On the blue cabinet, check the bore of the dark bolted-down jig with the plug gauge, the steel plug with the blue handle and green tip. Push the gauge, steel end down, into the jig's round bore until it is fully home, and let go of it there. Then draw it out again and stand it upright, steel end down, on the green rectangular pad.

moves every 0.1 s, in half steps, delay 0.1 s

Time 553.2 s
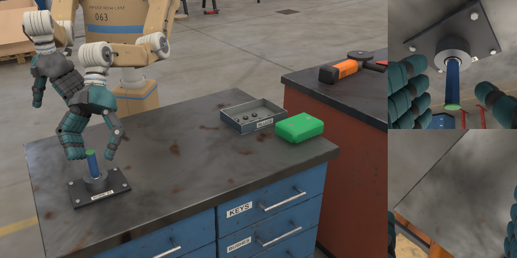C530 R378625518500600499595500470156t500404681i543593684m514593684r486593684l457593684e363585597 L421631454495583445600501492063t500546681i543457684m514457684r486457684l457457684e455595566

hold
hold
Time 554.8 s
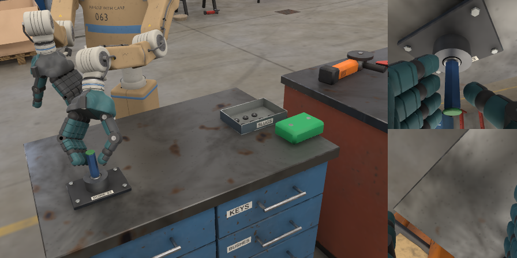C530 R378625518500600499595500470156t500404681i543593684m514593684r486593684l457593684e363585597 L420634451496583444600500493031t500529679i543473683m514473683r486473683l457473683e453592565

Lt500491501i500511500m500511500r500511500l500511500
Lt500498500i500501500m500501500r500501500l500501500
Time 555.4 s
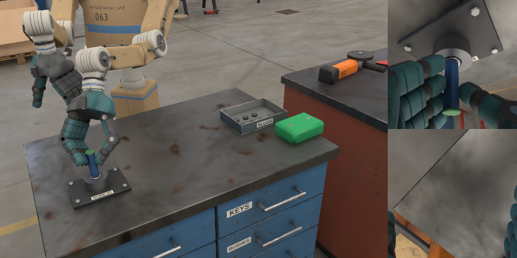C530 R378625518500600499595500470156t500404681i543593684m514593684r486593684l457593684e363585597 L420634450496583444600500493014t500521679i543481683m514481683r486481683l457481683e453592565

hold
Lm500507498r500507498
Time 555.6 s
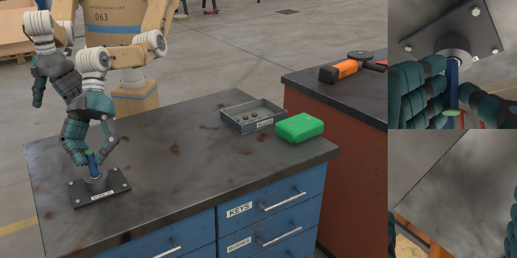C530 R378625518500600499595500470156t500404681i543593684m514593684r486593684l457593684e363585597 L420634451496583445600500493013t500520679i543481683m514481683r486481683l457481683e453592565

hold
hold
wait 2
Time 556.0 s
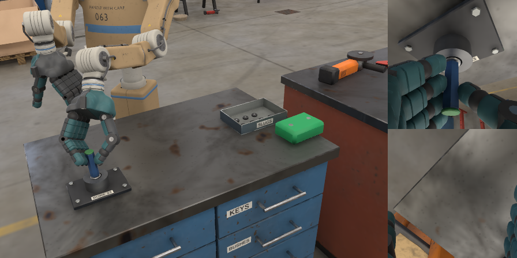C530 R378625518500600499595500470156t500404681i543593684m514593684r486593684l457593684e363585597 L420634451496583445600500493013t500520679i543482683m514482683r486482683l457482683e453592565

L500494506
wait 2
L501480504
L501464504
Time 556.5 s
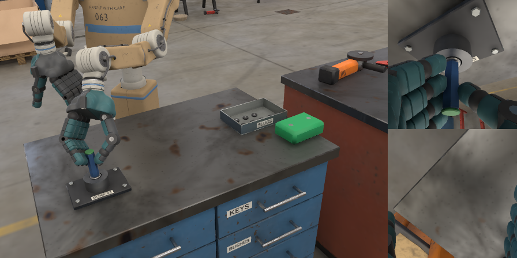C530 R378625518500600499595500470156t500404681i543593684m514593684r486593684l457593684e363585597 L420634451496583445600500493013t500520679i543482683m514482683r486482683l457482683e453592565

L501446504
L500438506
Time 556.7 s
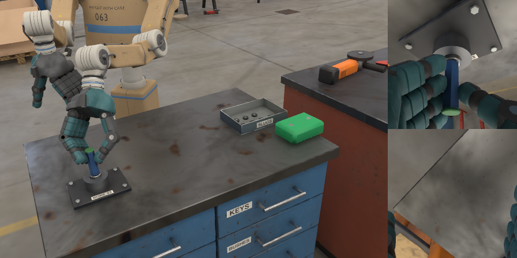C530 R378625518500600499595500470156t500404681i543593684m514593684r486593684l457593684e363585597 L420632451496583445600500493013t500520679i543482683m514482683r486482683l457482683e453591565

L500442506
L499454504
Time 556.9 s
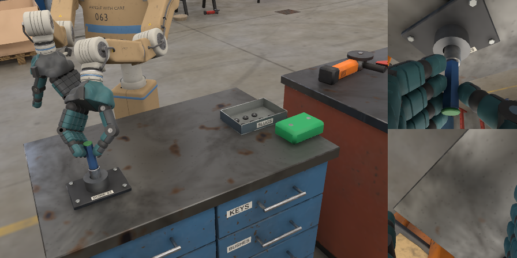C530 R378625518500600499595500470156t500404681i543593684m514593684r486593684l457593684e363585597 L420624451496583444600500493013t500520679i543482683m514482683r486482683l457482683e454589564

L498474506
hold
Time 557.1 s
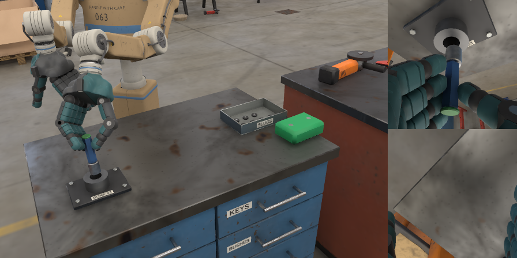C530 R378625518500600499595500470156t500404681i543593684m514593684r486593684l457593684e363585597 L420621451496583444600500493013t500520679i543482683m514482683r486482683l457482683e453588563

hold
hold
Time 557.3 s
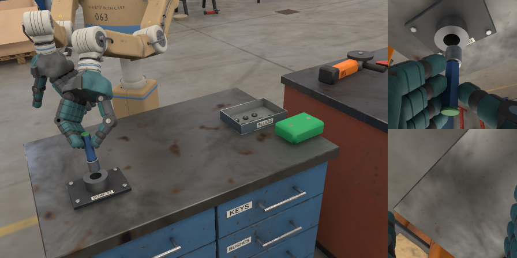C530 R378626518500600499595500470156t500404681i543593684m514593684r486593684l457593684e363585597 L420621451496583445600500493013t500520679i543482683m514482683r486482683l457482683e454588563

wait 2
L498494506
hold
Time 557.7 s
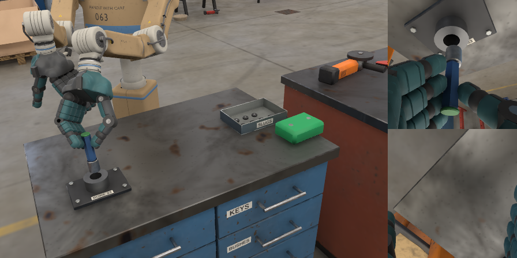C530 R378625518500600499595500470156t500404681i543593684m514593684r486593684l457593684e363585597 L420621451496583445600500493013t500520679i543482683m514482683r486482683l457482683e453588563

hold
hold
L511490512500496500500
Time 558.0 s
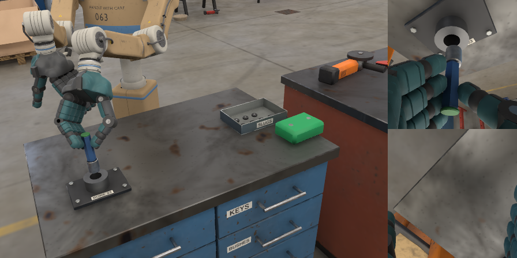C530 R378625518500600499595500470156t500404681i543593684m514593684r486593684l457593684e363585597 L420621451496583445600500493013t500520679i543482683m514482683r486482683l457482683e453588563

L526486517499492502500
L549484525499486502500
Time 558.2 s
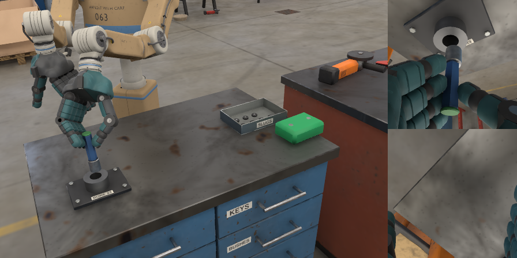C530 R378626518500600499595500470156t500404681i543593684m514593684r486593684l457593684e363585597 L422620452497583445600500495013t500520679i543482683m514482683r486482683l457482683e454588563

L565480532500482500500
L582478538500478500500
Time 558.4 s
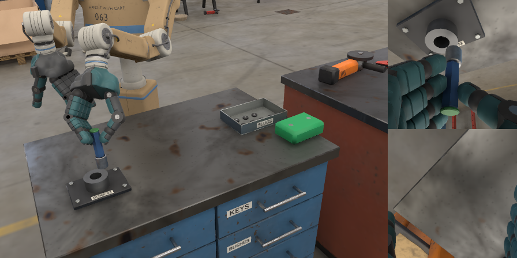C530 R378625518500600500595500470156t500404681i543593684m514593684r486593684l457593684e363585597 L430619455501583444600501503012t500520679i543482683m514482683r486482683l457482683e460593565

L592478541499474502500
L599482543502472501500
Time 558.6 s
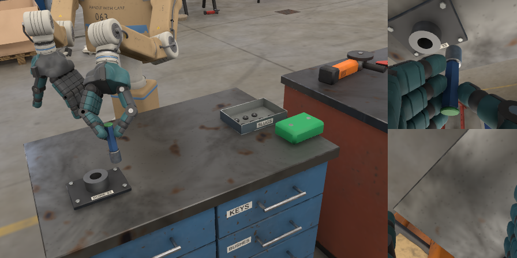C530 R378625518500600500595500470156t500404681i543593684m514593684r486593684l457593684e363585597 L437617458504583444600501509012t500520679i543482683m514482683r486482683l457482683e463595566

L601484544502472501500
L599488543502472501500
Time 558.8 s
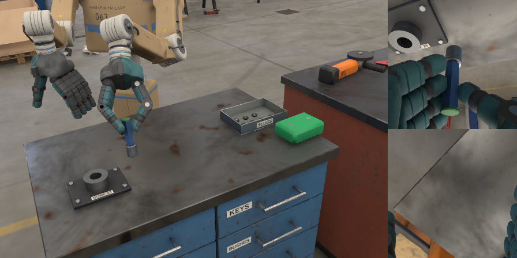C530 R378625518500600500595500470156t500404681i543593684m514593684r486593684l457593684e363585597 L448616462509583445598502519012t500520679i543482683m514482683r486482683l457482683e470598568

L601492544502472501500
L599494543502472501500
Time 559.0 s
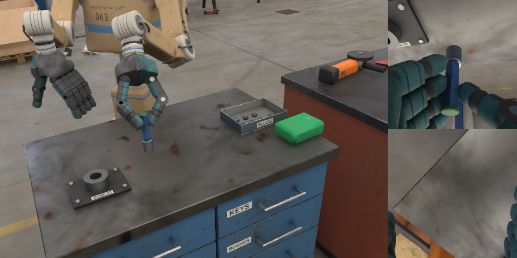C530 R378625518500600499595500470156t500404681i543593684m514593684r486593684l457593684e363585597 L462615467515583447595503531012t500520679i543482683m514482683r486482683l457482683e481600570

L601494544501470503500
L601494544501470503500
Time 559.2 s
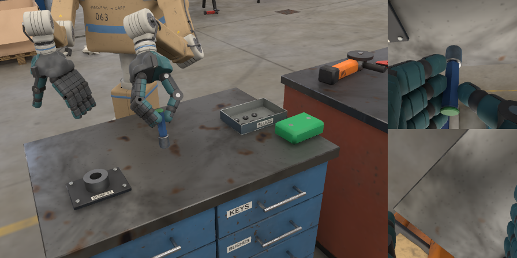C530 R378625518500600499595500470156t500404681i543593684m514593684r486593684l457593684e363585597 L472615472519583449591504541012t500520679i543482683m514482683r486482683l457482683e489601573

L601494544502470501500
L601494544502472501500
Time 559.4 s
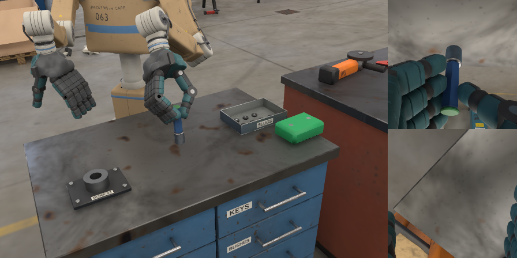C530 R378625518500600499595500470156t500404681i543593684m514593684r486593684l457593684e363585597 L483615476524584451586505551012t500520679i543482683m514482683r486482683l457482683e497600576

L601494544502472501500
L601492544502472501500
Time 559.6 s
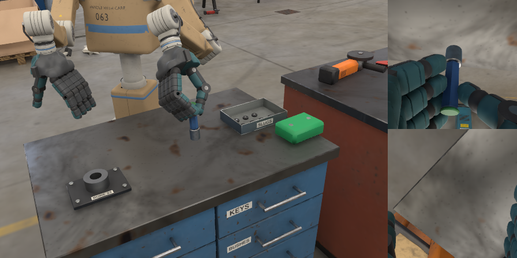C530 R378625518500600499595500470156t500404681i543593684m514593684r486593684l457593684e363585597 L494616480528584454581505559012t500520679i543482683m514482683r486482683l457482683e505599579

L601492546502472501500
L599492543499472502500
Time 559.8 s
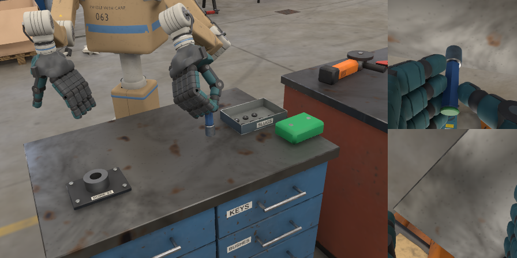C530 R378625518500600499595500470156t500404681i543593684m514593684r486593684l457593684e363585597 L503616484532585457575505565012t500520679i543482683m514482683r486482683l457482683e510597580

L599494543499472502500
L599494543502472501500
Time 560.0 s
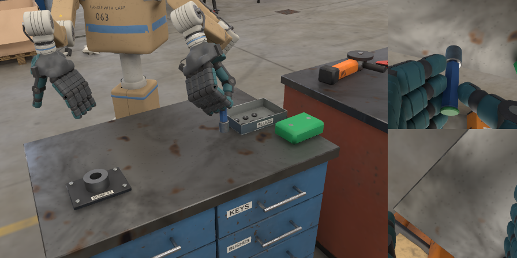C530 R378625518500600499595500470156t500404681i543593684m514593684r486593684l457593684e363585597 L514615488535585460568506573012t500520679i543482683m514482683r486482683l457482683e518594584

L599492543502472501500t500488496m500507497r500507497
L601492544501472503500
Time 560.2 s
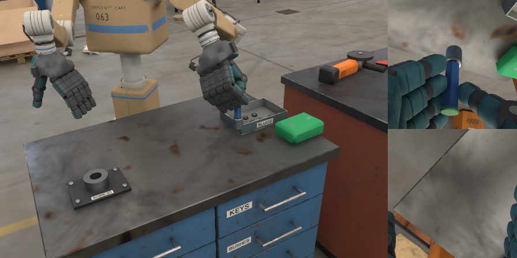C530 R378625518500600499595500470156t500404681i543593684m514593684r486593684l457593684e363585597 L528616493539585466558506581012t500520679i543482683m514482683r486482683l457482683e528588590

L599492545501472503500
L599492545500472500500
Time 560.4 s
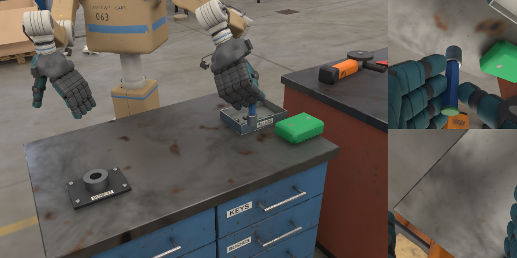C530 R378625518500600499595500470156t500404681i543593684m514593684r486593684l457593684e363585597 L536616496541586469552506585012t500520679i543482683m514482683r486482683l457482683e531585592

L599494543500472500500
L592498541500474500500
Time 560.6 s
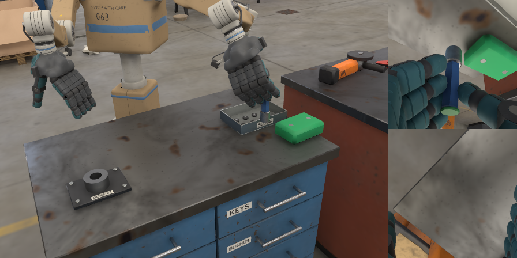C530 R378625518500600499595500470156t500404681i543593684m514593684r486593684l457593684e363585597 L547616501544586474543506590012t500520679i543482683m514482683r486482683l457482683e537580596

L578500537499478502500
L571502534500480500500
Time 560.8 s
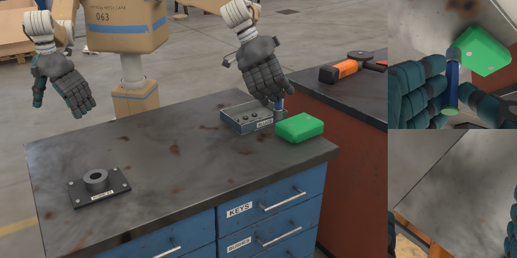C530 R378625518500600499595500470156t500404681i543593684m514593684r486593684l457593684e363585597 L557616504545586478534506594012t500520679i543482683m514482683r486482683l457482683e540576600

L567502533500482500500
L561504531500482500500
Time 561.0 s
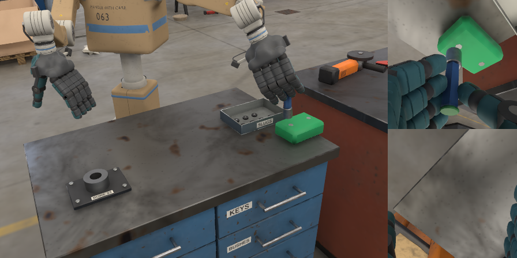C530 R378625518500600499595500470156t500404681i543593684m514593684r486593684l457593684e363585597 L564618507546587481527506596012t500520679i543482683m514482683r486482683l457482683e543573602

L560504530500482500500
L547504524500486500500
